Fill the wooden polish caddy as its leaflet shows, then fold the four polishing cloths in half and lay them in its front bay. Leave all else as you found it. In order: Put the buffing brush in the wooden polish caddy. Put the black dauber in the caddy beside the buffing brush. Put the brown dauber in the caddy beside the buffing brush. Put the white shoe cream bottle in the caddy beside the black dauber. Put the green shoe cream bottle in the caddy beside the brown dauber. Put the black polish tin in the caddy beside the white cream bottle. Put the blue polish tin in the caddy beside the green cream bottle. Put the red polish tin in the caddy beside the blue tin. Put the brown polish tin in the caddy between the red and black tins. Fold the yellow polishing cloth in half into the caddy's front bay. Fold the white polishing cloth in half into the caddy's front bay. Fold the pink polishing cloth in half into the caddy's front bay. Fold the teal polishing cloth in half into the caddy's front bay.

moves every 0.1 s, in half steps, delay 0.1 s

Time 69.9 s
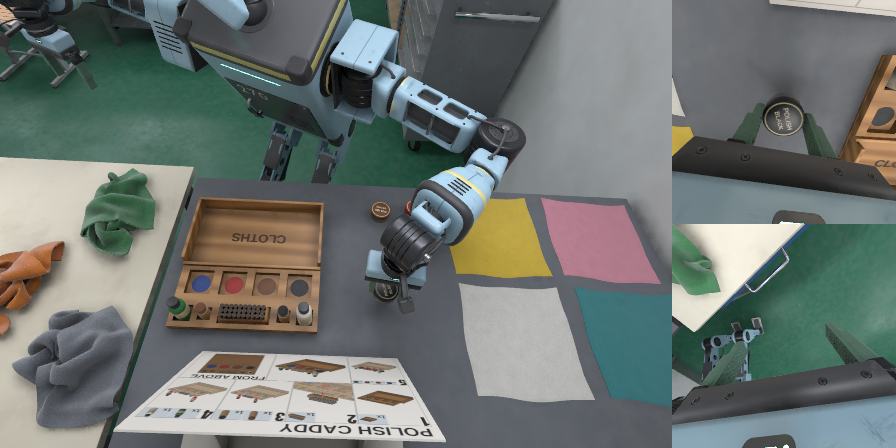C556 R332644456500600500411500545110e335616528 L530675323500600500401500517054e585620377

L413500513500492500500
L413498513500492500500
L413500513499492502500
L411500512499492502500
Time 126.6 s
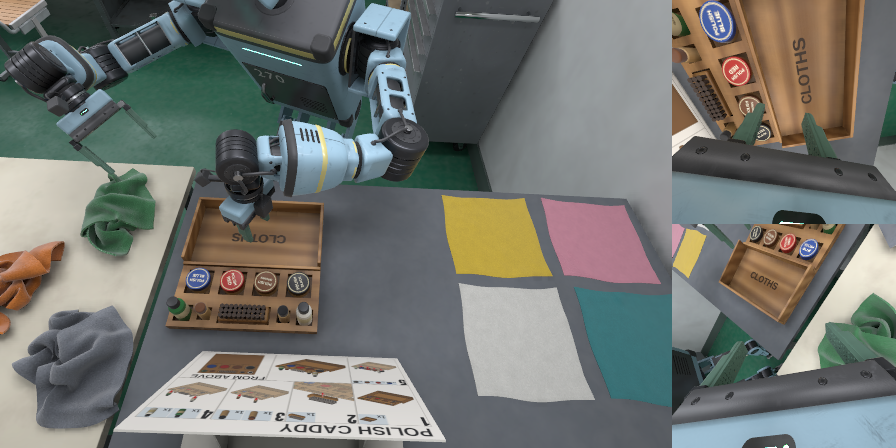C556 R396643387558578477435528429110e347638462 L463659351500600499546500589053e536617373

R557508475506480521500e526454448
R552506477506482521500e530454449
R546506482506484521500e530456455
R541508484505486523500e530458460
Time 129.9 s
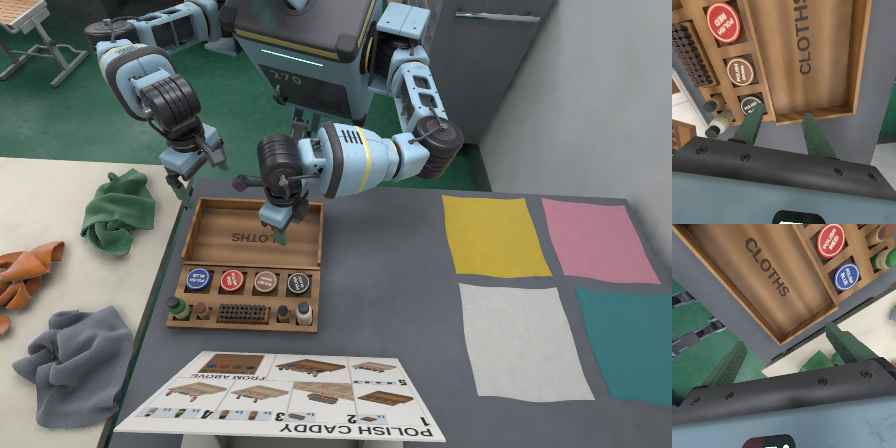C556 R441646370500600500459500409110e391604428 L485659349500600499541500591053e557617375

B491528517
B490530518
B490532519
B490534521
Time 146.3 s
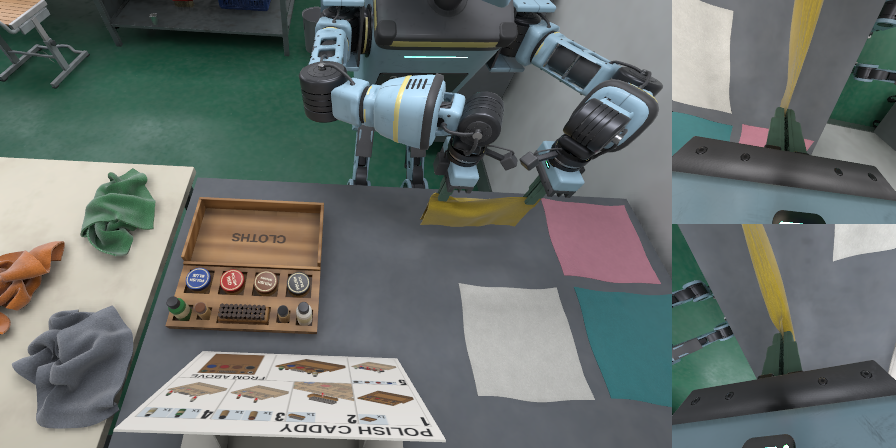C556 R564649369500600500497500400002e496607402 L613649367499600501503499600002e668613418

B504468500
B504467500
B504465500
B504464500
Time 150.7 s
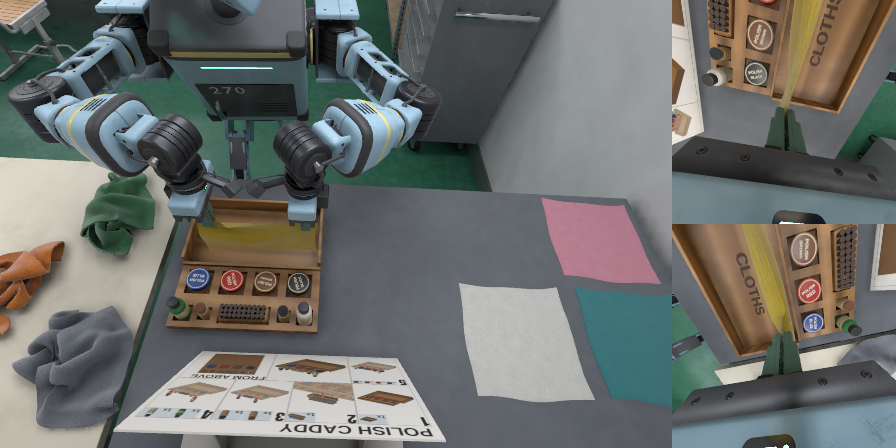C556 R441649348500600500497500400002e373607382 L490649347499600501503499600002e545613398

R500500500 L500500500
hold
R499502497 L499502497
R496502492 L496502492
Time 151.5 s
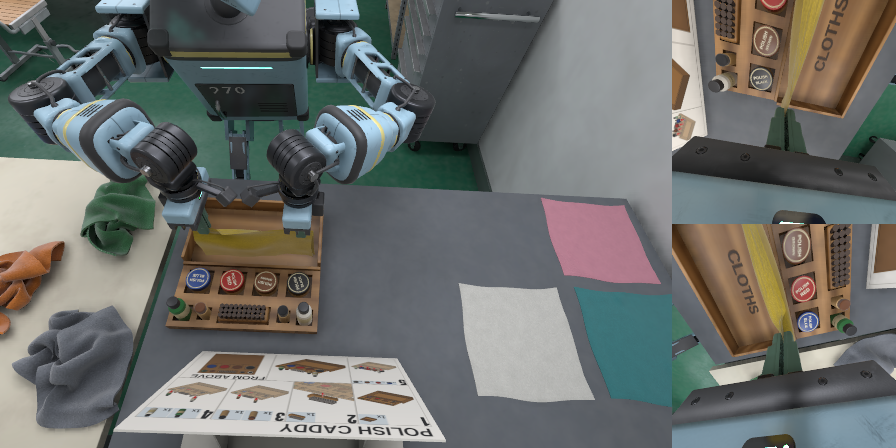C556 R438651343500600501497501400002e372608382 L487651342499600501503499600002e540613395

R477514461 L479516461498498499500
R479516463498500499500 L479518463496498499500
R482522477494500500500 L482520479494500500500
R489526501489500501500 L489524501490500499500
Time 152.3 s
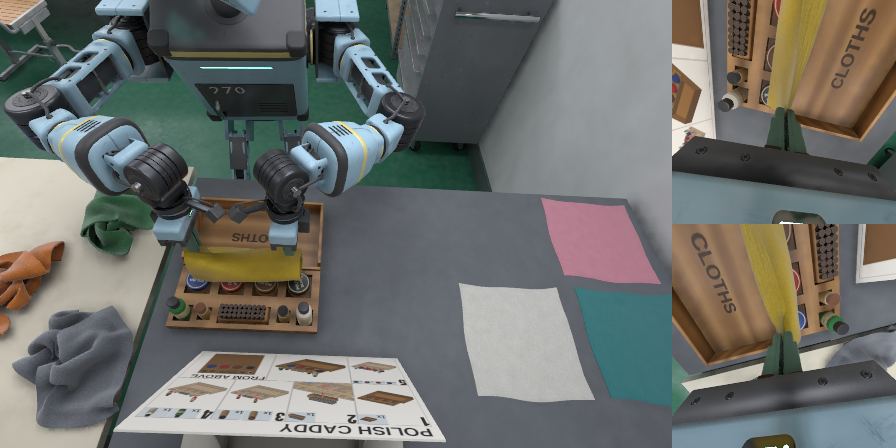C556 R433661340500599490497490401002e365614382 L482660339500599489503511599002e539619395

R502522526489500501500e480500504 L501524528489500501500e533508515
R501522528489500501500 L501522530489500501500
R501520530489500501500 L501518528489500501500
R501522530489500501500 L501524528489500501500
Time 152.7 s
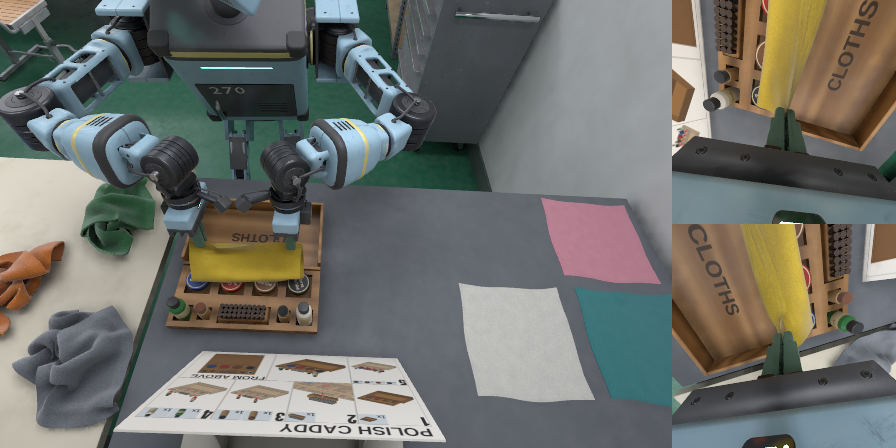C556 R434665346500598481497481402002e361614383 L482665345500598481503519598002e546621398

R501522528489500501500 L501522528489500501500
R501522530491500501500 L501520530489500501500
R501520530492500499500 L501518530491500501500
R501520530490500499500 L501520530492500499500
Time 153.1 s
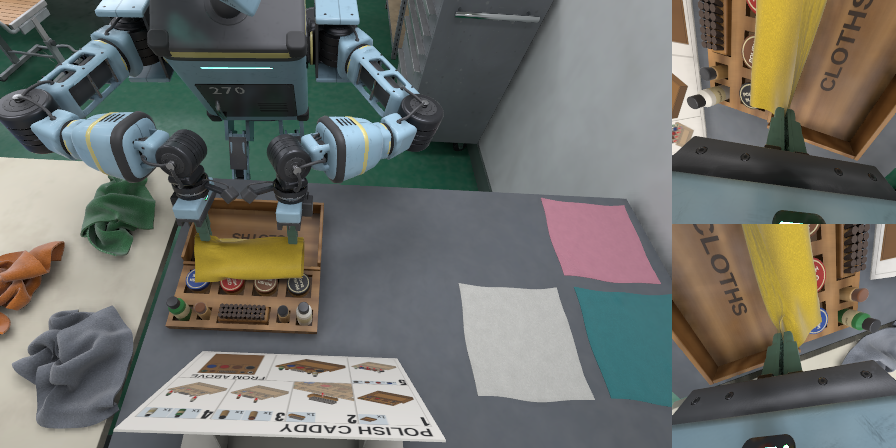C556 R434670353499597474497474404002e358617384 L482670351499596473503527596002e551624401

R501520528489500501500 L501520528492500499500
R502518526491500501500 L500518525492500499500
R502518526494500500500 L502520526491500501500
R499520527494500500500 L501520528491500501500
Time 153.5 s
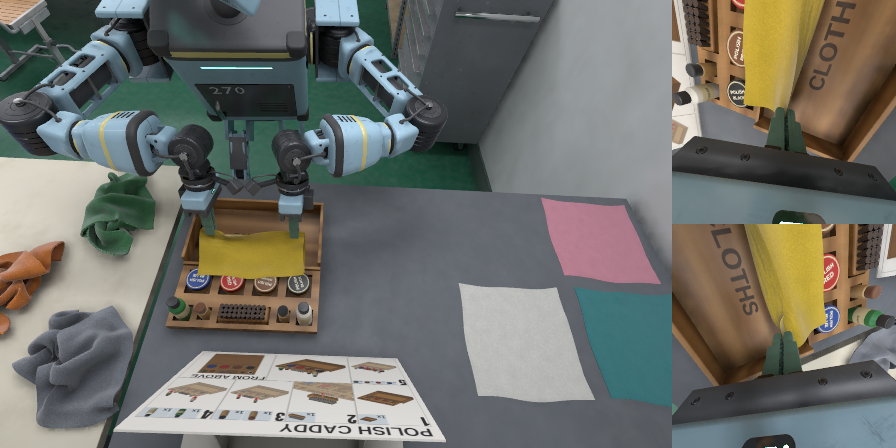C556 R434674359499594467497467406002e357619384 L482674357499594467503533594002e555627404

R499518527493500502500 L499518527494500500500
R502518526493500502500 L499518527494500500500
R502518526494500500500e504504499 L502518526494500500500
R502520526494500500500e504506499 L502518526494500500500
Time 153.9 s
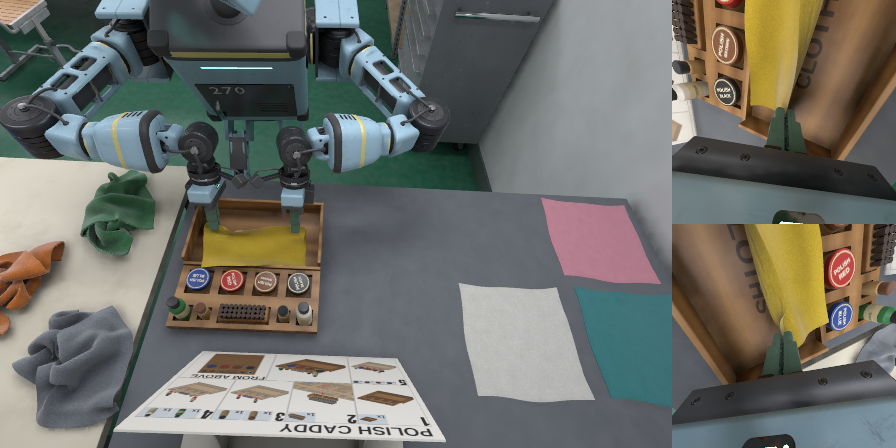C556 R434678365499593462497462407002e357621384 L483678363499593462503538593002e557630406

R501518523494500500500e504508499 L501518523494500500500
R499518523496500501500 L499516521
R500514519 L500516519498500499500
R500516519498500499500 L500516519498500499500
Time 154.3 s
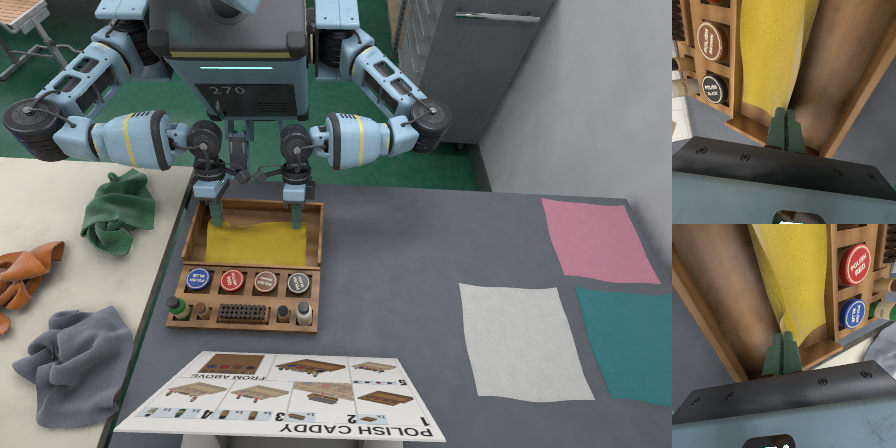C556 R434682370499591459497459409002e358623384 L483682368499591459503541591002e559632408

R501518517 L500518519498500499500
R501516517497500501500 L501516515
R502512513 L502512513497500501500
R501508509 L501508509
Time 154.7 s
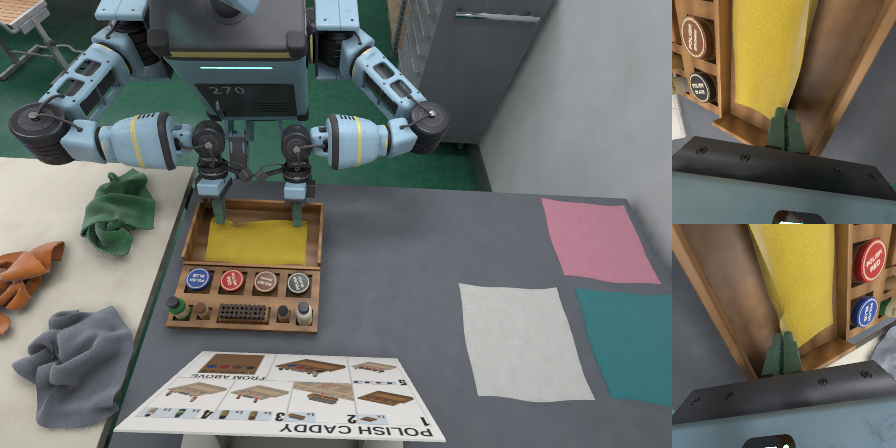C556 R434685373499591458498458409002e359625384 L483685372499591458503542591002e560634409

R501504504 L501504504
hold
hold
R500500500500500500518 L500500500500500500518
hold
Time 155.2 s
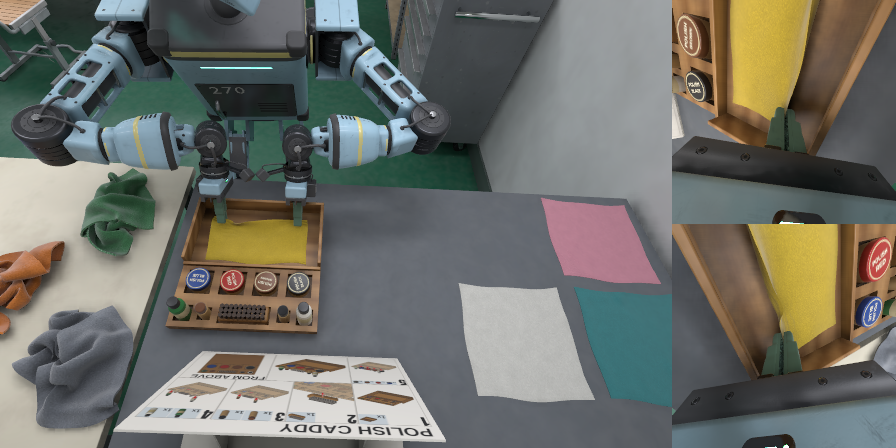C556 R434686374498591458498458409002e359625384 L483686372498591458503542591002e560635410

hold
hold
hold
hold
R499496502 L499496502e499492497
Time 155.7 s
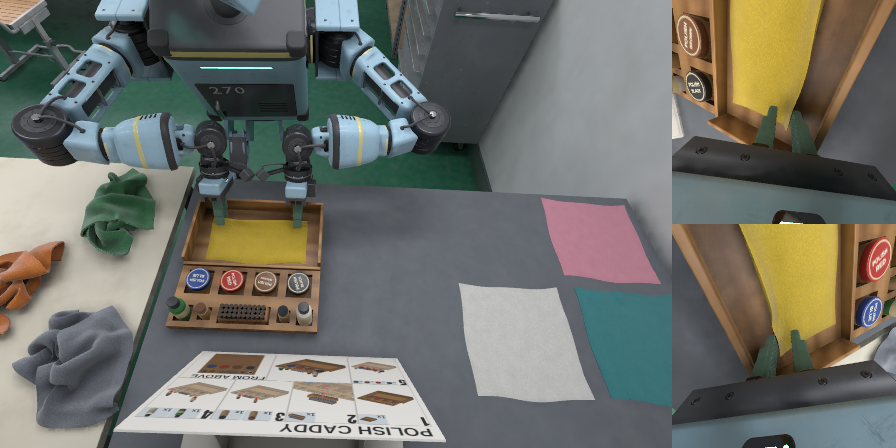C556 R434686374499591458497458409020e359625384 L483686372498591458502542591020e560635410

R499492504 L499492504e499490497
R500484506 L500486506e499490497
R501478509 L501480511
R502476513 L500474513
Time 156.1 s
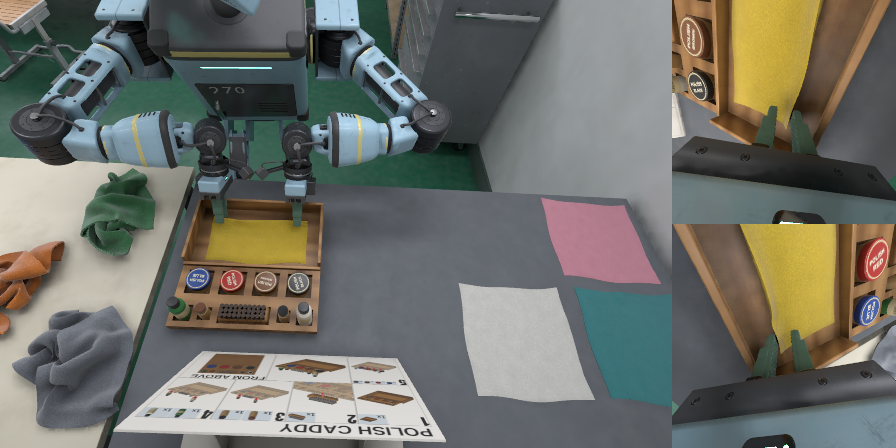C556 R434683375498591458498458409020e359624384 L483683373499591458503542591020e560632409

R502474513 L500472513
R500472513 L501472511
R501468509503500499500 L501470509503500499500
R500460500509500499500e491470501 L499460502511500499500
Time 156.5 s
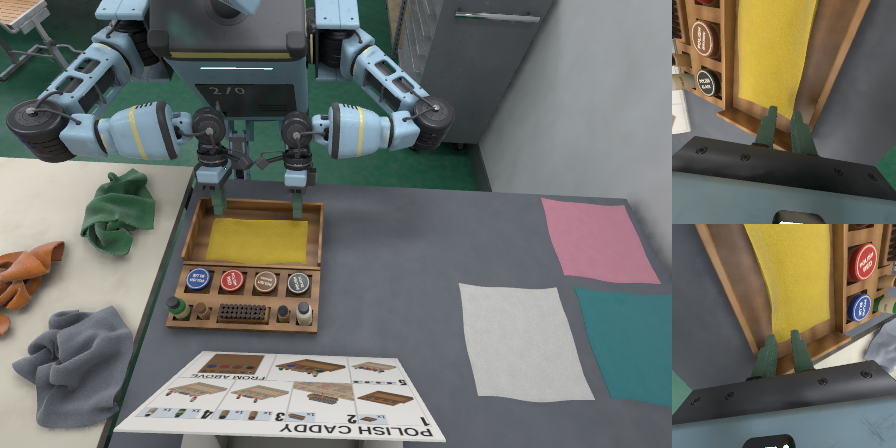C556 R434677377499591458498458409020e360621383 L483677376498591458503542591020e560629409

R499450491517500499505 L499450491517500499505
R497446478522500499500 L498446476522500499500
R497452465523500499504 L497452465523500499504
R493464445519500500500 L494464447521500501500
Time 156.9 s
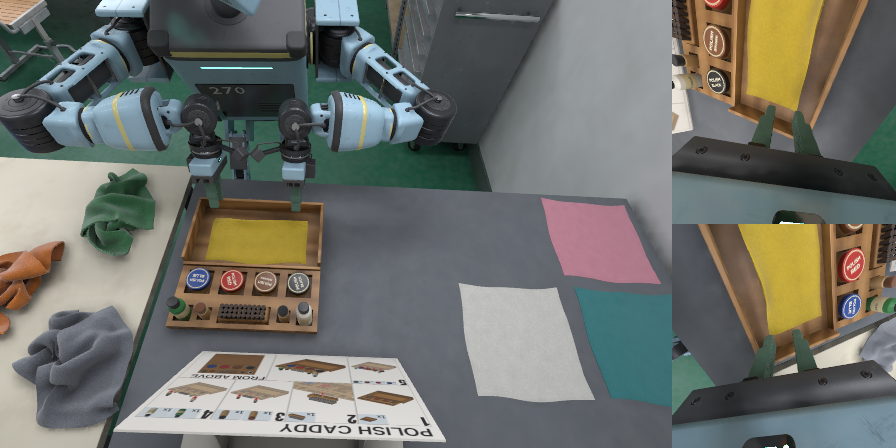C556 R434667374499595470497470405029e357614384 L483667373499596470503530595029e557622406

R491476432517500499505 L493478432517500499505
R489484420515500499500 L491484421513500498500
R488490418513500500505 L489488418513500500505
R488492418511500499500 L489492418513500500500e447486470
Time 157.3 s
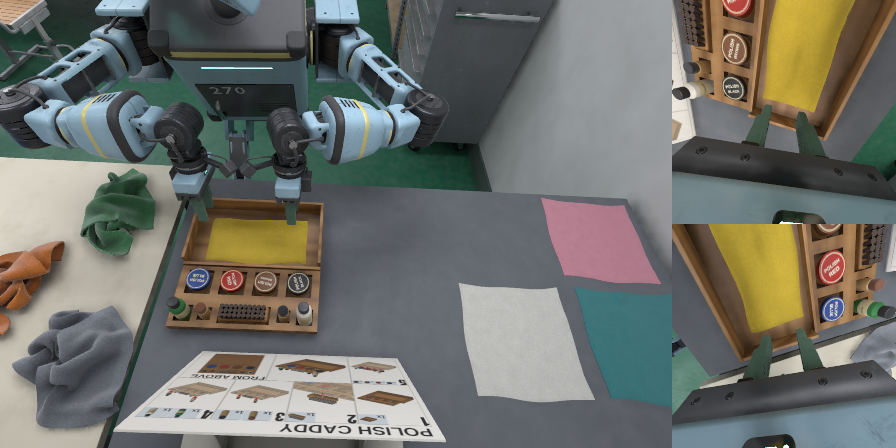C556 R432662359500599483497483401039e357614384 L481661358500599483503517598039e548620399

R489490418511500499505 L489492418511500499505e443482470
R488490418511500499500 L490490416511500499500
R487490420511500499504 L491492419511500499504
R488490422511500499500 L490492423511500499500
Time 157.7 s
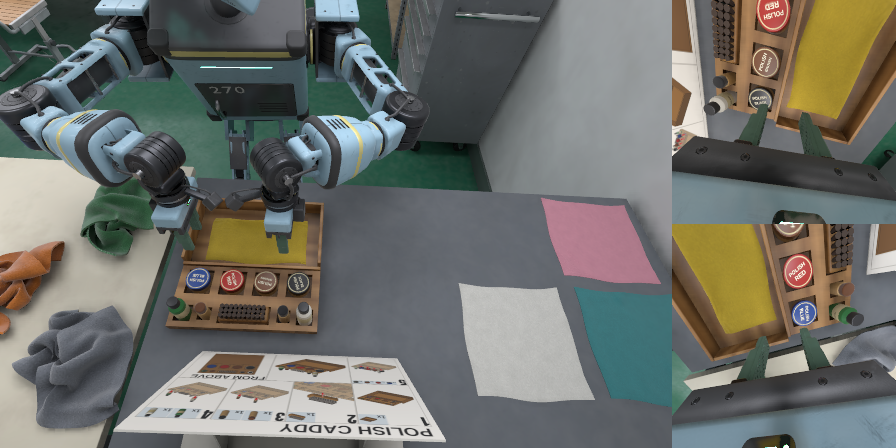C556 R430659341500600493497493400048e363614383 L478659340500600493503507600048e534617393

R490490429510500501500 L490492429509500499500
R492494449506500502500 L494494447505500497500
R496496469502502501500 L498498468503498499500
R498496487 L499498485
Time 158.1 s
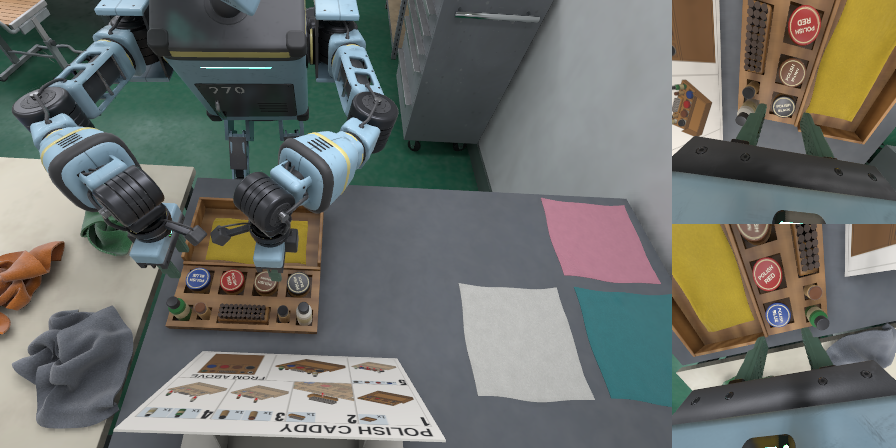C556 R428658328500600500498500400048e373613381 L477658326500600500503500600048e519614389

R501498496500500500503 L499498496
hold
hold
hold
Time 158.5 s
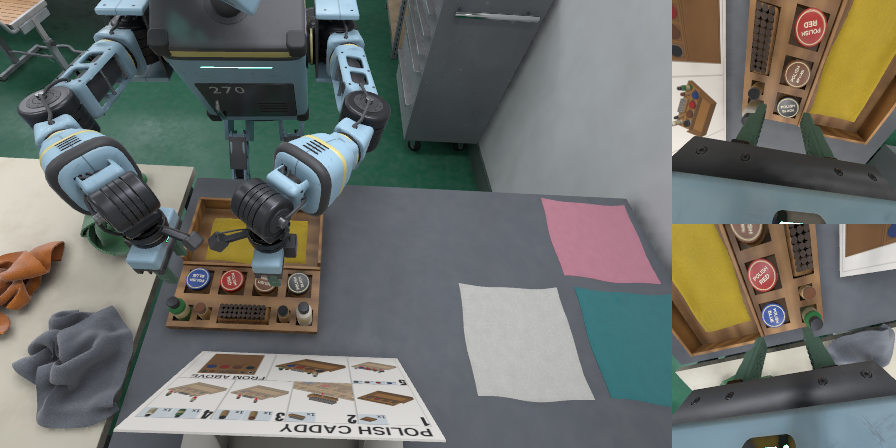C556 R428658327501600500497500400051e373613381 L477658325500600500502500600048e519614389

hold
hold
B500502500
B501505500
B502507500
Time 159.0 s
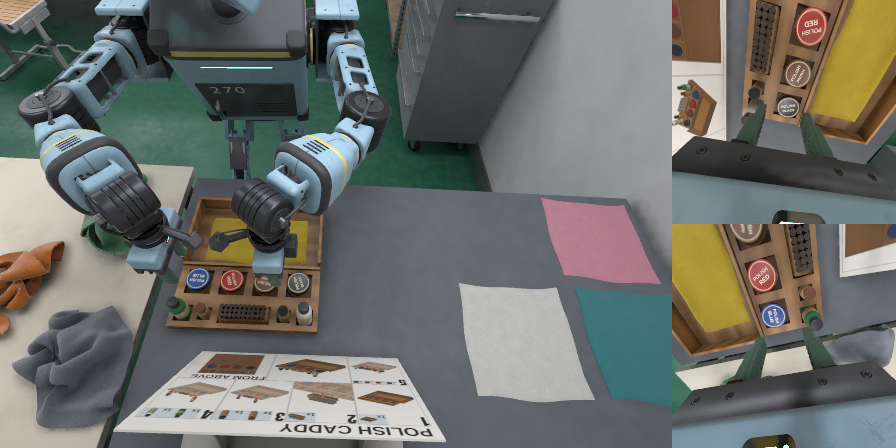C556 R428658327501600500497500400051e374613381 L477658325500600500502500600048e520614389

B502509500
B502511500
B502513500
B503515500
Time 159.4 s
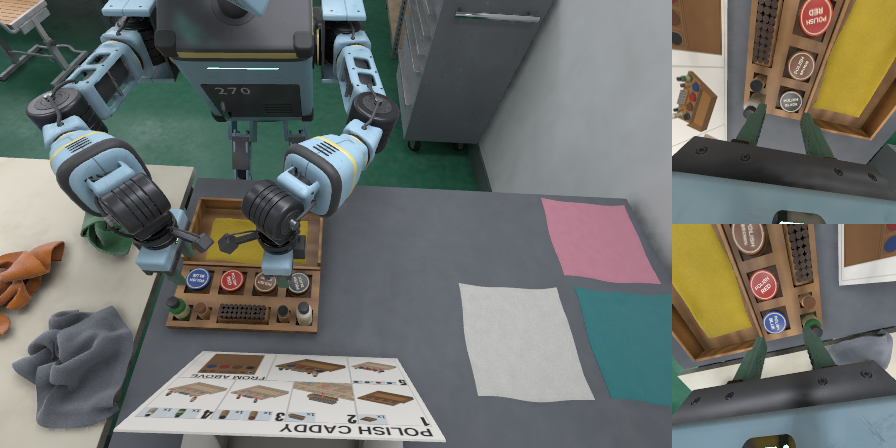C556 R433658326501600500497500400051e379613380 L482658325500600500502500600048e524614388

B504517500
B504519500
B504521500
B504523500
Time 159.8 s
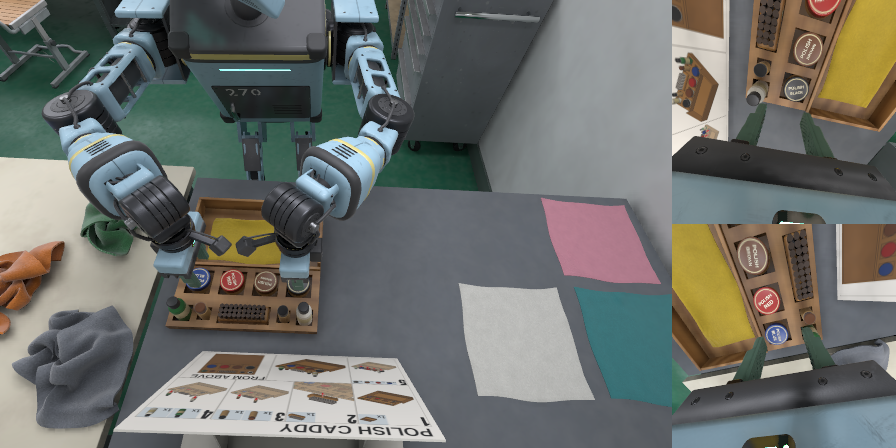C556 R441658325501600500497500400051e387613379 L490658323500600500502500600048e533614387

B505524500
B505526500
B506528500
B506530500
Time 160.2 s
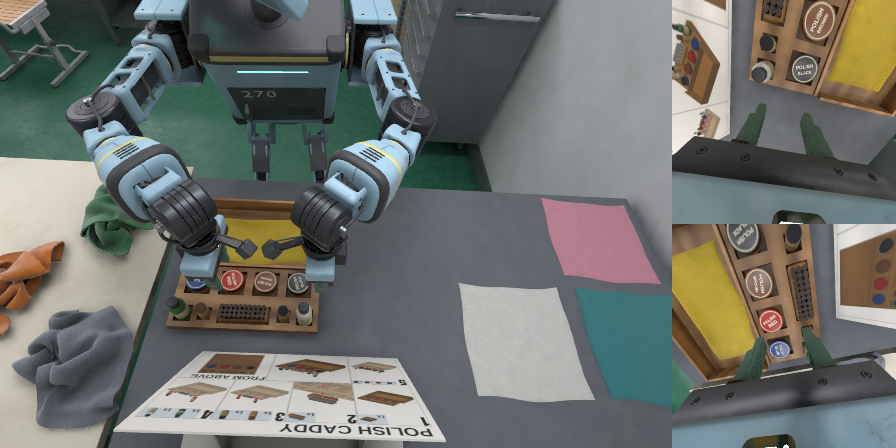C556 R453658323501600500497500400051e399613378 L502658322500600500502500600048e544614386

B506531500
B506532500
B507534500
B507535500
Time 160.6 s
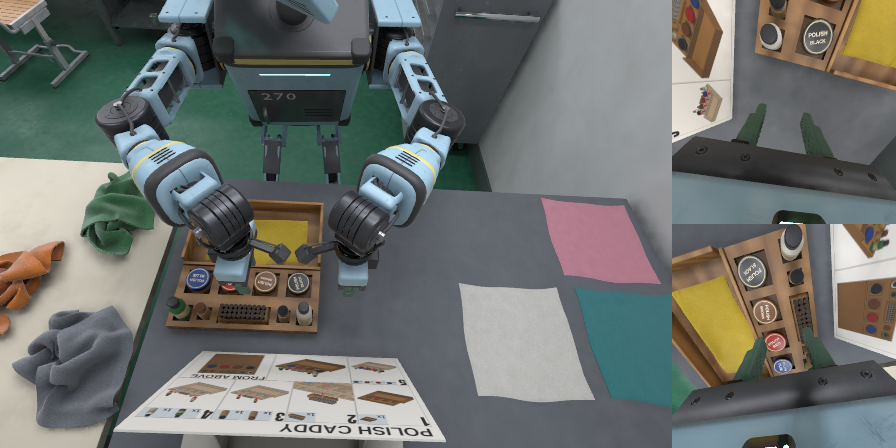C556 R467658321501600500497500400051e413613376 L516658320500600500502500600048e559614384

B507536500
B508536500
B508537500
B508538500
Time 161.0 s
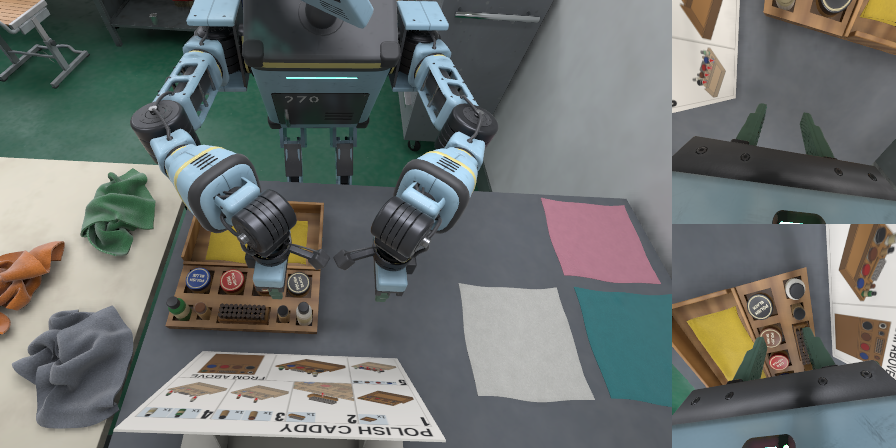C556 R484658319500600500497500400051e429613373 L533658317500600500502500600048e575614381

B508539500
B508540500
B508540501
B508540501
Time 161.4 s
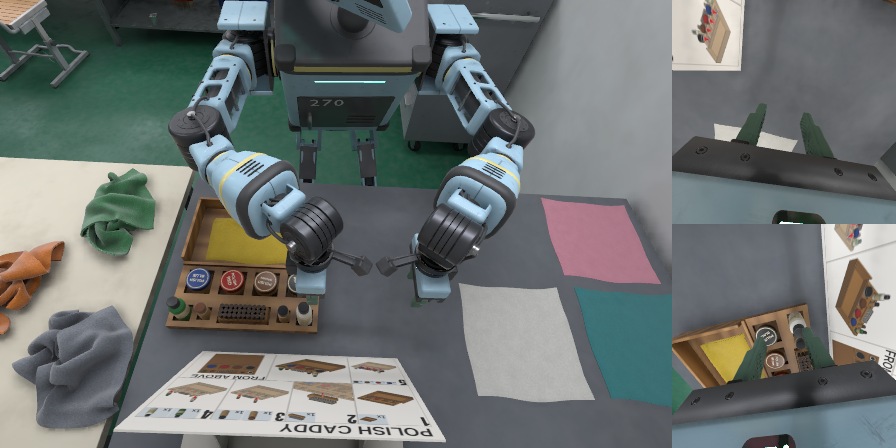C556 R502658316500600500497500400051e447613371 L551658315500600500502500600048e593614379

B508540500
B508540499
R500500500 B508540500
B508540500
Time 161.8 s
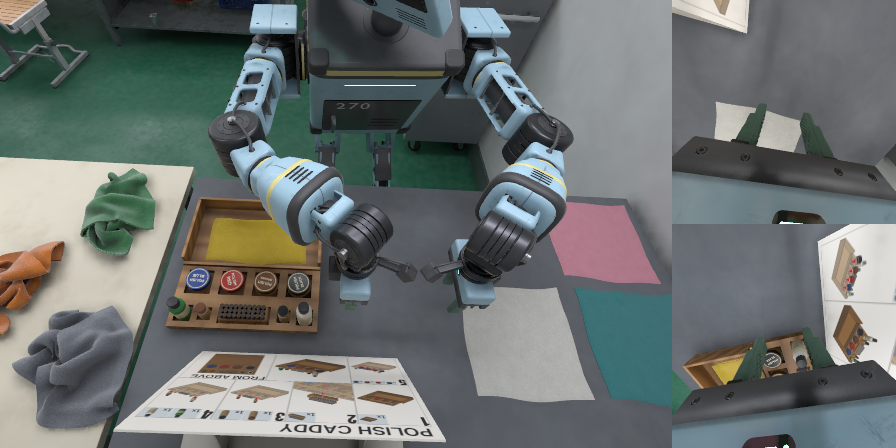C556 R519658314500600500497500400051e465613368 L568658313500600500502500600048e610614376

B508540500
B507538500
B507538500
B508537500
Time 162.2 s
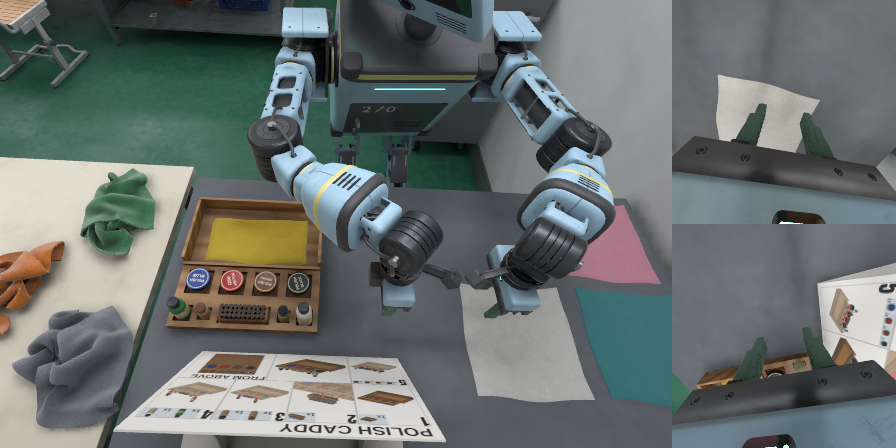C556 R536658312500600500497500400051e482613366 L585658310500600500502500600048e628614374

B508536500
B507536500
B507535500
B507533500
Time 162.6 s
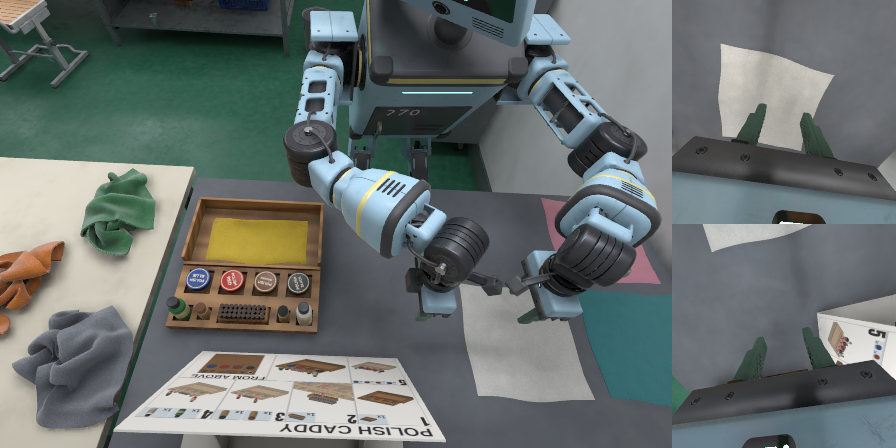C556 R553658309500600500497500400051e498613364 L602658308500600500502500600048e644614372

B506532500
B506531500
B506530500
B506528501
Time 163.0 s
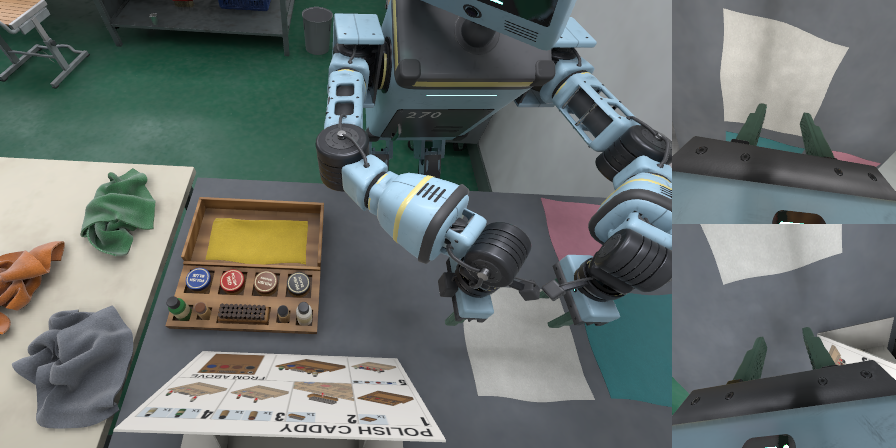C556 R566658307500600500497500400051e512613362 L615658306500600500502500600048e657614370

B505526501
B505524500
B504522499
B504520500
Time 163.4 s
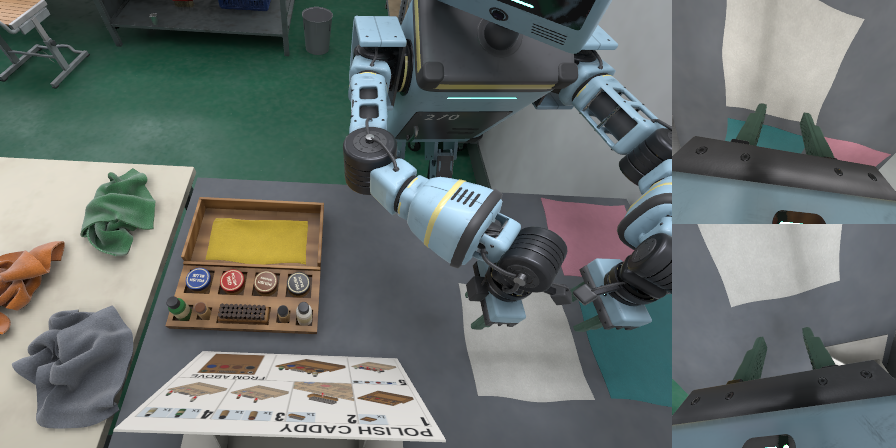C556 R577658306500600500497500400051e523613360 L626658304500600500502500600048e668614368

B504518500
B503516500
B503515500
B503513500
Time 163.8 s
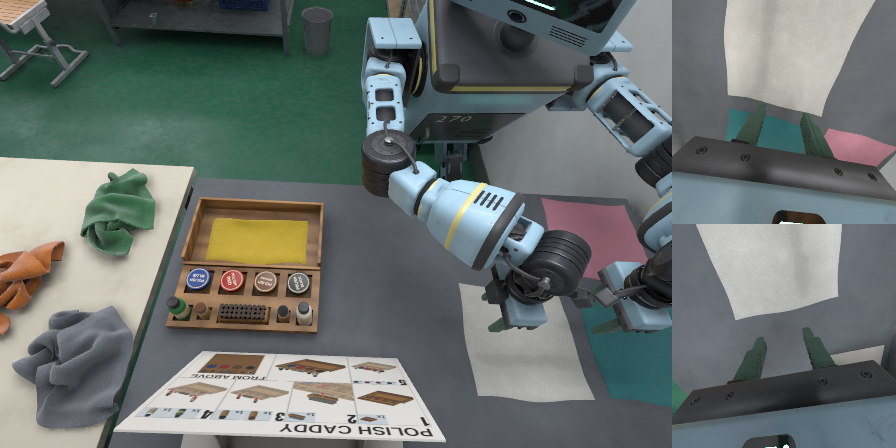C556 R585658305500600500497500400051e530613359 L634658303500600500502500600048e676614367

B502510500
B501508500
B501506500
B501504500
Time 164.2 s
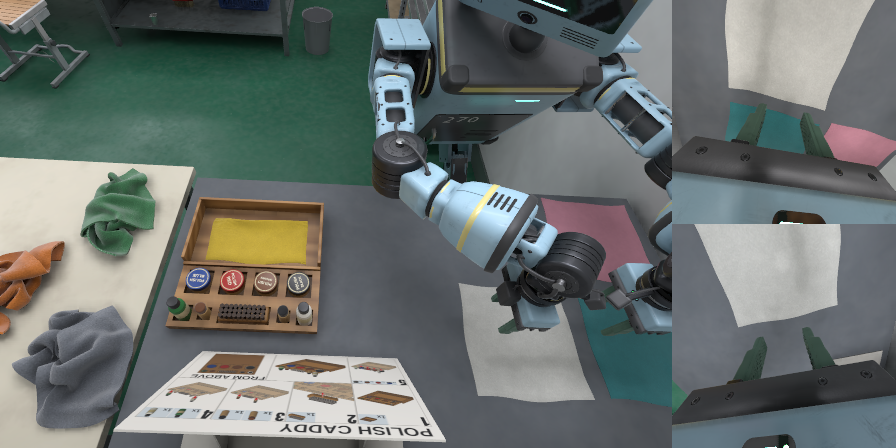C556 R589658304500600500497500400051e534613359 L638658303500600500502500600048e680614367

hold
hold
hold
hold
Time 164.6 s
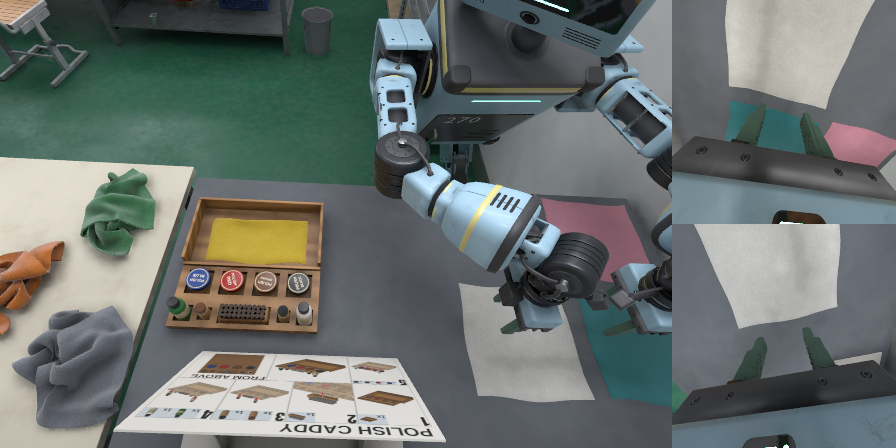C556 R589658304500600500497500400051e534613359 L638658303500600500502500600048e680614367

hold
R500510500 L500510500
R500522500 L500522500
R501540498 L501540498
